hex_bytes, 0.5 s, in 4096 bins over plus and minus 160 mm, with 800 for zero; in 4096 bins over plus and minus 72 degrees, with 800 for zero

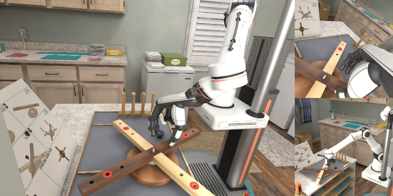R 76 352 506, -14 99 -9, -63 -2 78, 50, tips 21 31 176, 34 102 178, 9 102 178, -14 57 94, -30 55 85. Camera 448, 2 39 92, 100 -6 0

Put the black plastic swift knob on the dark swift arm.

549B477B985D8B889AA16800800800800800800800800800800800800800800800
